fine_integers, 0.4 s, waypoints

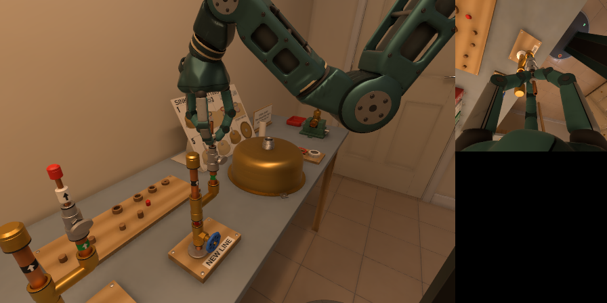R 431 177 288, -7 -2 -100, -100 1 7, 7, tips 0 -8 151, 13 7 151, -10 6 151. Base. Camera 156 510 467, 51 -74 -44, -82 -57 1
43139,17664,28840,21656,-21827,-591,699,0,-845,15108,1289,744,15118,-1044,603,15116,0,0,0

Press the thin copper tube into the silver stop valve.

43136,17751,28778,21603,-21778,-630,0,0,-347,14860,588,343,14769,-347,204,14769,15,0,2
